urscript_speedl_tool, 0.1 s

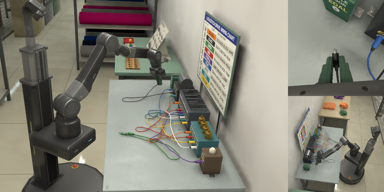R 149 848 1988, 22 95 20, 66 0 -75, 11. Base. Camera 921, 2 43 90, 100 -5 0

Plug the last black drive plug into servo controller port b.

speedl(in_tool([-0.097, 0.212, -0.087, -0.16, 0.01, 0.52]), a=5)
rq_move(254)
set_base([0.000, 0.000, 0.00])
